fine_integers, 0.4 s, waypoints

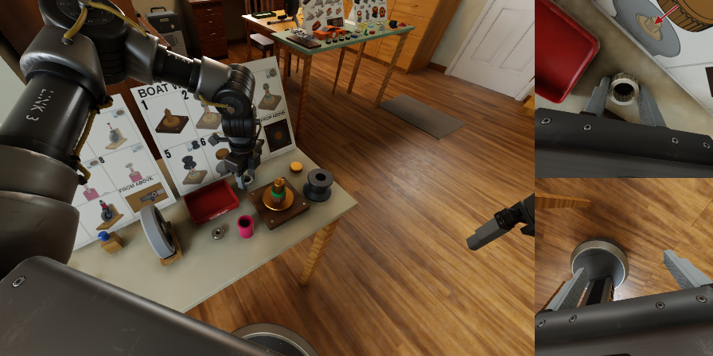R 392 -324 939, 0 0 -100, 0 -100 0, 110. L 519 219 796, 0 0 -100, 97 -24 0, 40. Base. Head 18 48. Camera 125 24 1287, 64 21 -74, 31 -95 0
39188,-32439,93938,31415,-9,-11,11000,51933,21928,79608,-24746,-19339,8,4000,0,0,0,3136,8378

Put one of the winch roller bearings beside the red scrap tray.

39190,-32445,93929,31413,-7,-8,11000,51915,22000,79570,-24746,-19339,2,5800,1,0,-5,3123,8382
